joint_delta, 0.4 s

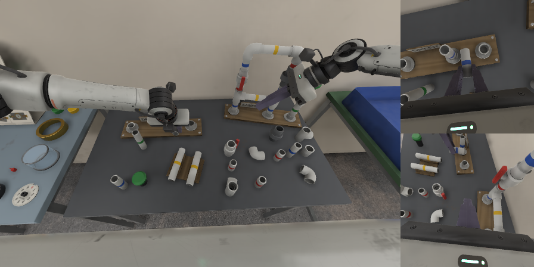R joints 103 56 -121 82 -43 53 -71, 548 -246 172, 16 58 -80, 97 -26 1, 0. L joints 89 24 -112 98 -118 63 83, 527 85 68, 37 -1 -93, -3 -100 0, 25. Torso joints 362. Base. Head -2 54. Camera 143 -3 571, 58 -2 -81, -4 -100 0

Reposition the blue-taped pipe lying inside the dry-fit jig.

R500500500500500500500501 L540531536467704526211475 B500500500
